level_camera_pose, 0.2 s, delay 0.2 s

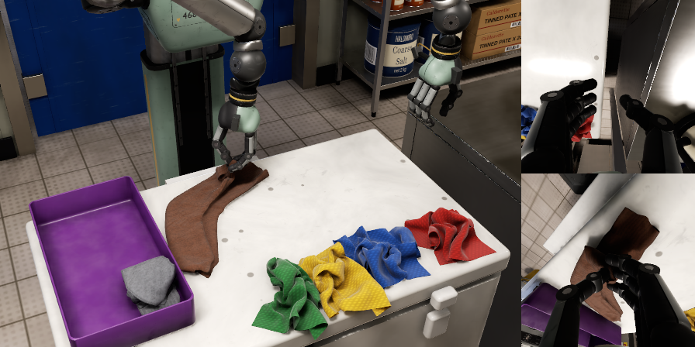R -66 866 1193, -16 97 -16, 97 13 -19, 0, tips 0 -6 143, 23 5 144, 0 12 147, -23 4 145. L 392 778 1260, 1 100 1, 90 -1 43, 34, tips 0 26 145, 23 -25 147, 0 -25 147, -23 -25 147. Base. Camera 1780, 0 60 80, 100 0 0
R483716548484597484597513481000t500500500i500500500m500500500r500500500 L598694565501600501590499543034t500500500i500500500m500500500r500500500 B500500500

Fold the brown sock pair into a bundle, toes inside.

R487721550485598486597513481000t500505498m500493498r500501500
